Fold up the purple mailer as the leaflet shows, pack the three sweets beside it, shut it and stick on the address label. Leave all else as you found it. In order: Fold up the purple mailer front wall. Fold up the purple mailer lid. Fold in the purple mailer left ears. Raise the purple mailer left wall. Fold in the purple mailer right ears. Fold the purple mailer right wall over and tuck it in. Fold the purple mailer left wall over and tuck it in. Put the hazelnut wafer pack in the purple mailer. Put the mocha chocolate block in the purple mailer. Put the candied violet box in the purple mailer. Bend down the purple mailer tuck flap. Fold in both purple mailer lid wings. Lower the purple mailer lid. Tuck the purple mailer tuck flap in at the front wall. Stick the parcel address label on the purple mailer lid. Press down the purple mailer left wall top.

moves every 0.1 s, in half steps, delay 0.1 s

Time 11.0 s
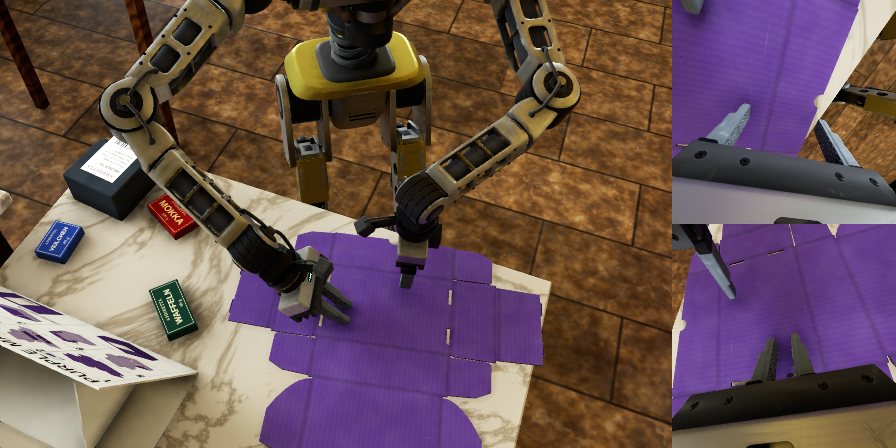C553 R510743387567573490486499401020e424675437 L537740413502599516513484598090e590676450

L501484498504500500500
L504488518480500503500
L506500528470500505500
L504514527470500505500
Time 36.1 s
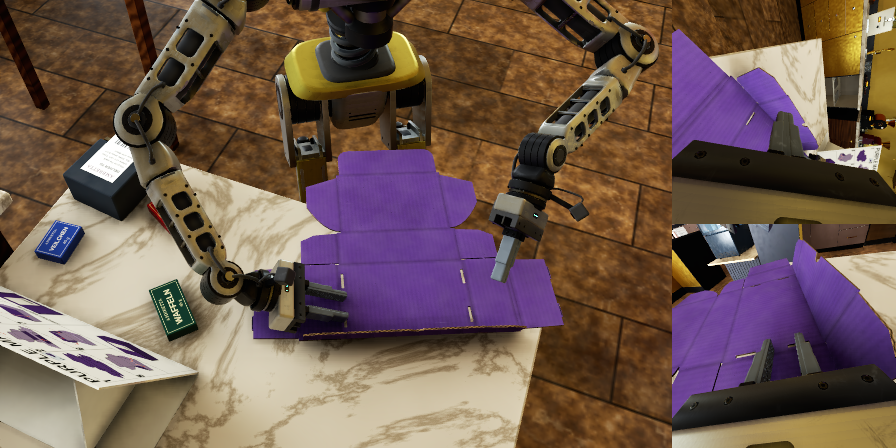C553 R509742390591541504505499400031e426687442 L572720391465553423438425477000e634681485

L554526569453548495500
L546528572454546494500e528456542
L537532581454546494500e516470525
L528538592453548495500e506492514
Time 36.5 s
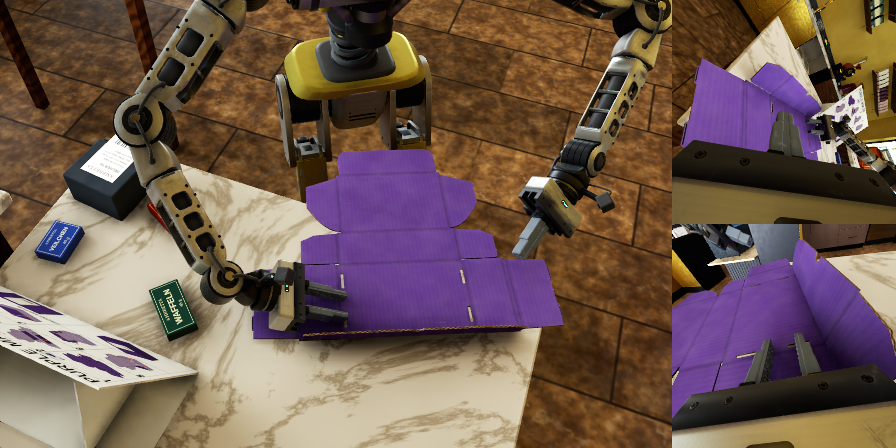C553 R509742390591541504505499400031e426687442 L583725405442532425433428521000e644673502

L515542599453550495500e498510504
L505544602453550495500e491518486
L491546602451550494500e485524472
L484546603451550494500e480532469
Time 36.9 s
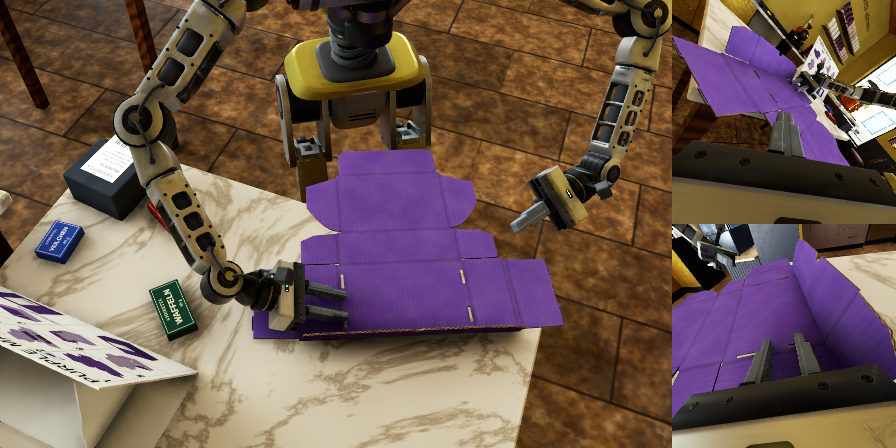C553 R509742390591541504505499400031e426687442 L587735430416509446449451571000e644673503

L480548602451552494500e477536467
L480550602454550494500e475536466
L481548596455546494500e474530464
L483540579462540495500e474520459
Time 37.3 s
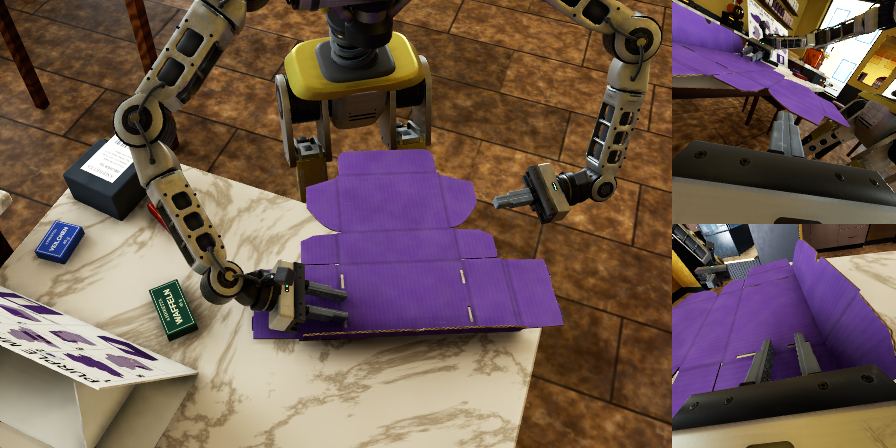C553 R509742390591541504505499400031e426687442 L583746453402500480480485597000e640680497

L490524544477524497500e484510471
L496510516491510500500e492502489
L500504504498504499500e497500496
hold
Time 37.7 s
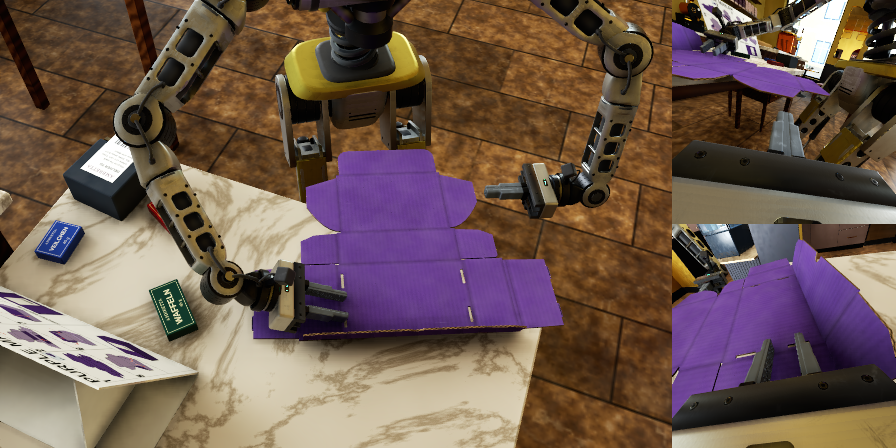C553 R509742390591541504505499400031e426687442 L582750463400500495495500600000e636683491

hold
hold
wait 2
L498500495
hold
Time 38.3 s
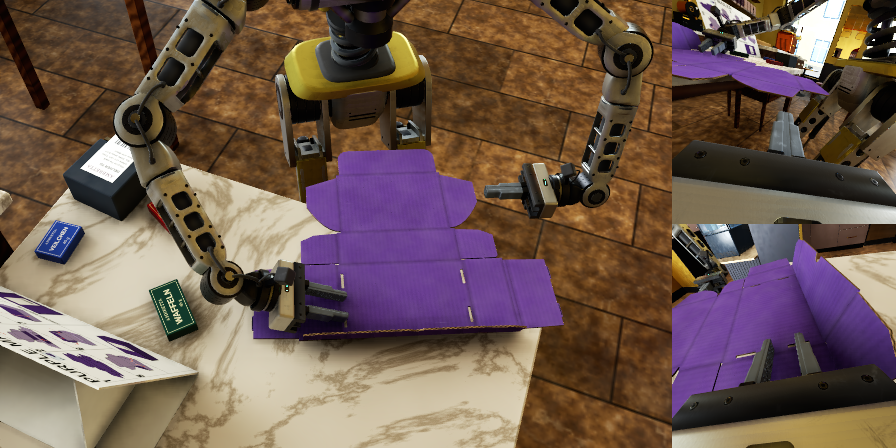C553 R509742390591541504505499400031e426687442 L582750463400500496496500600000e636683491

hold
hold
L463500496500498500500
L426500495
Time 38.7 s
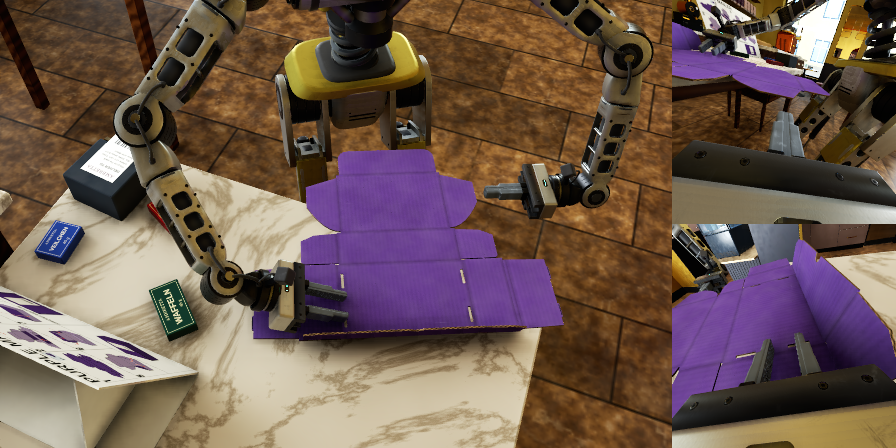C553 R509742390591541504505499400031e426687442 L581750462400500496496500600000e636683491

L412498494
L416498496500498500500
L425494496
L437486496
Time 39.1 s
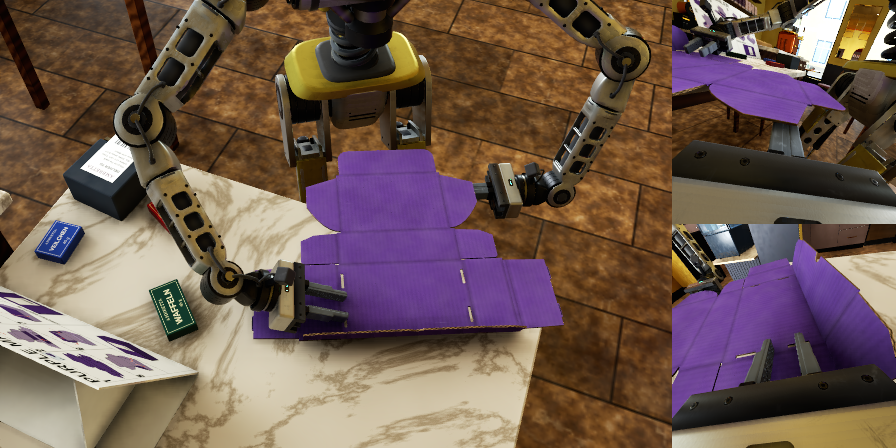C553 R509742390591541504505499400031e426687442 L562750462400500494494501600000e635684489

L464450490
L490414488
L502400479
L504400466
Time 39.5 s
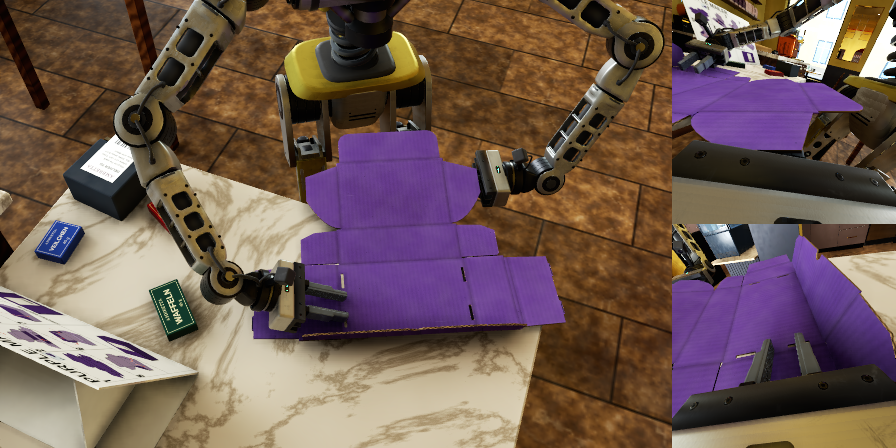C553 R509742390591541504505499400031e426687442 L555736460400500494494501600000e638678489

L505408448502500501500
L504420432502498501500
L505432414500490500500
L504444407499480497500
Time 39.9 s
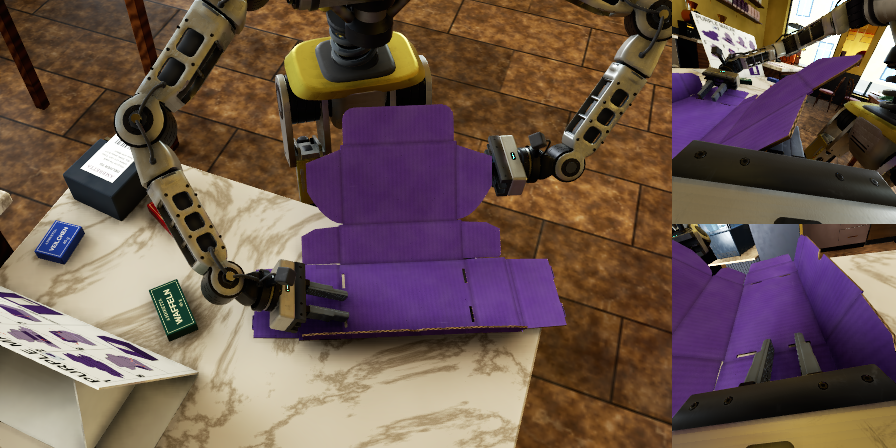C553 R510743390591540504505500400031e426687441 L556717448400501492492500600000e642665490

L505462410500472491500
L505476414500468487500
L503488418498468483500
L498498422498470478500
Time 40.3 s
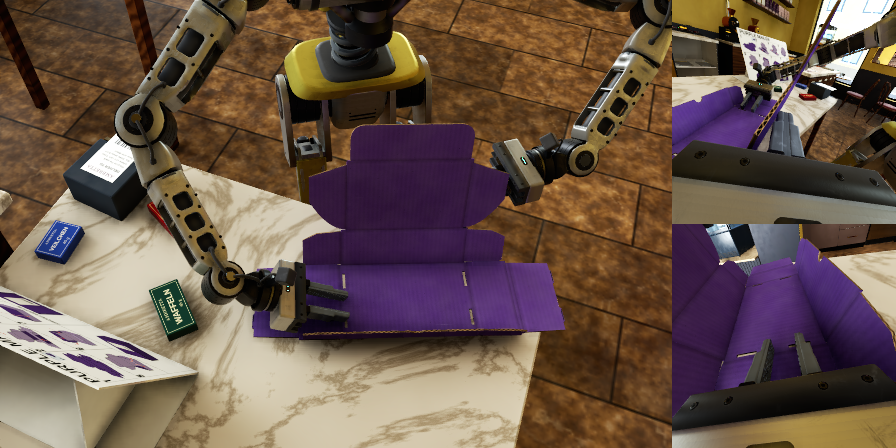C553 R510743390591540504505500400031e426687441 L557709429404508472472502596000e643660490

L491508427498472474500
L485514431498476470500
L479520432498482465500e479480455
L473526436499488463500e468474440
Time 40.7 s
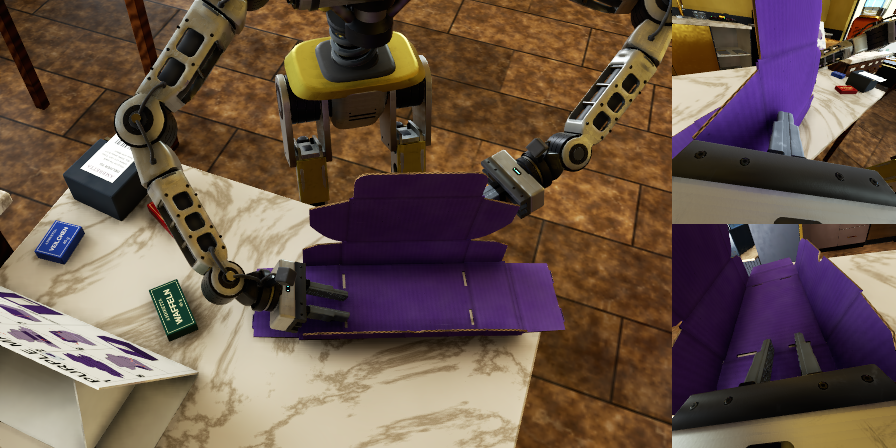C553 R510743390591540504505500400031e426687441 L555710413415526454455512589000e641658486

L473532440499494463500e458466430
L474538446502500462500e446460426
L474542450506502463500
L477544454508504464500
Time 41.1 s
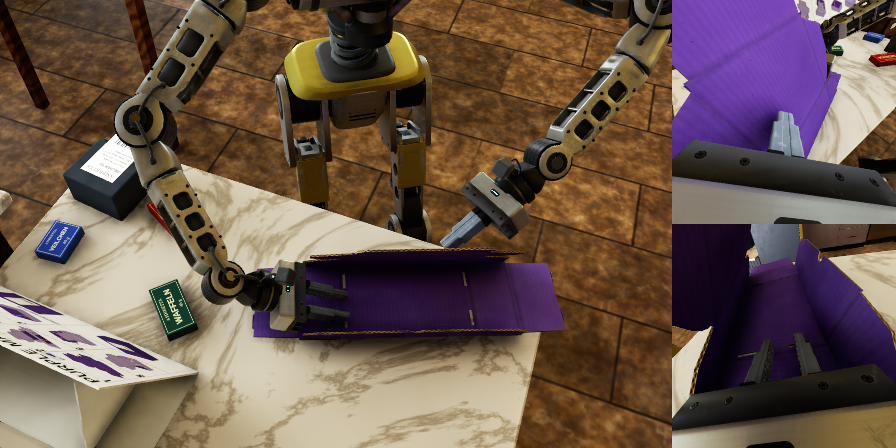C553 R510743390591540504505500400031e426687441 L549717401427549452458524587000e632650471

L480546457508508464500
L487540466510508469500
L499510493504502493500
L509476521496494520500
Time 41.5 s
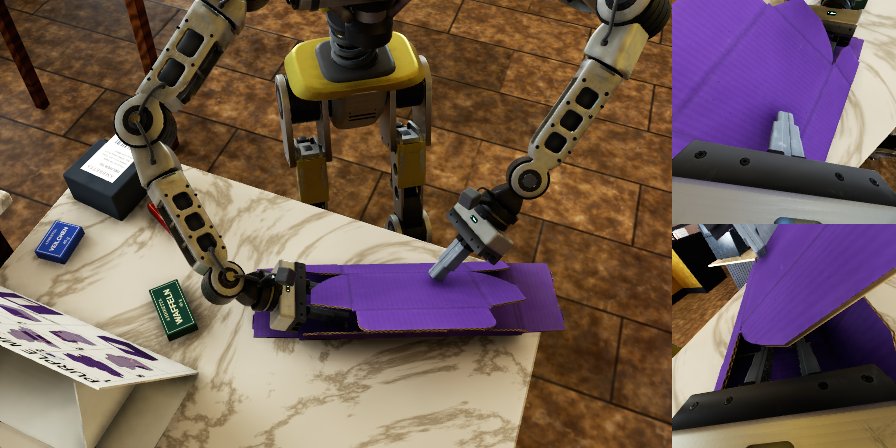C553 R510743390591540504505500400031e426687441 L546724394438567458468528591000e613637456

L519464537493492535500
L522460539492494536500
L523462542493496535500
L526466545496498537500
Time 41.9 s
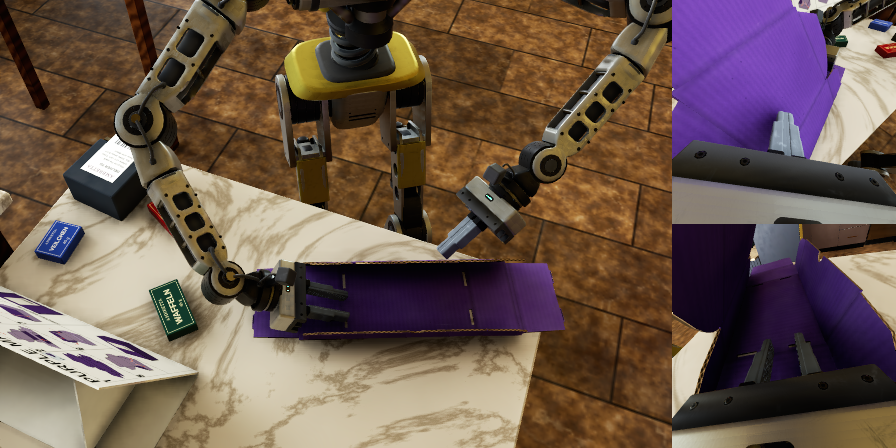C553 R510743390591540504505500400031e426687441 L549716402427549452458524588000e629647468

L526472550499502536500
L525476552502506535500
L523482555502512535500
L521488559503518533500
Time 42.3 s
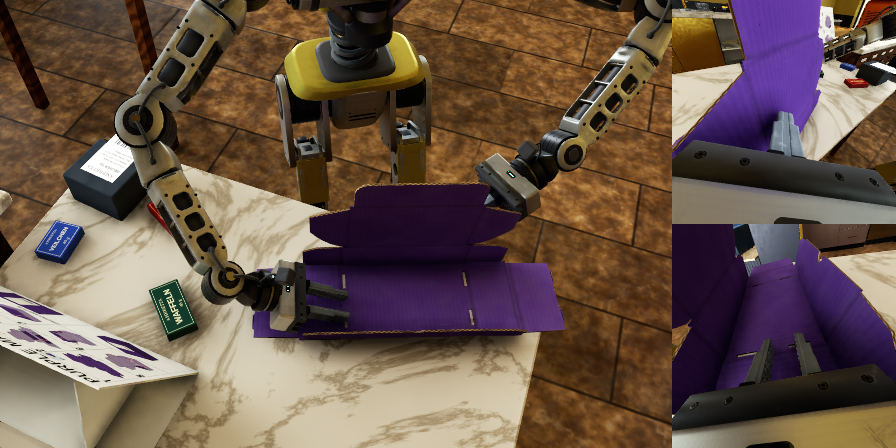C553 R510743390591540504505500400031e426687441 L554710414416527454455512589000e639653482

L515496562503522529500e513518527
L506502566503526524500
L501510571502528522500
L500516572502530517500
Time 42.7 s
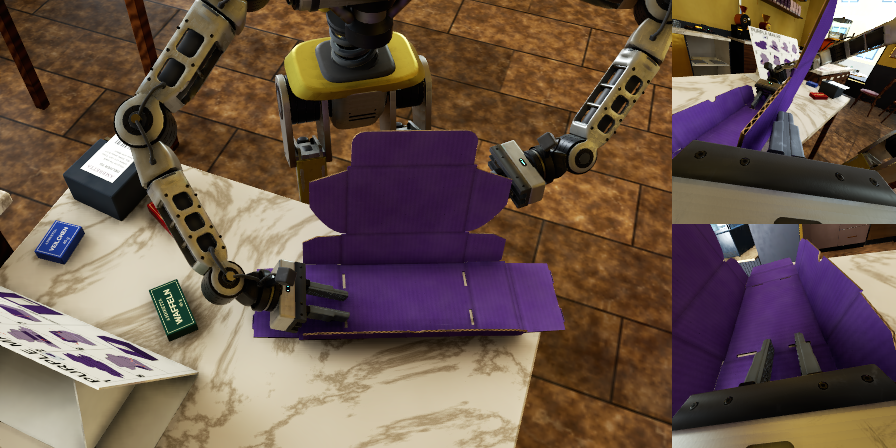C553 R510743390591540504505500400031e426687441 L557709427406511467468504595000e642656488

L504526577502534513500
L517532575502532510500
L552526552502520505500
L584516529
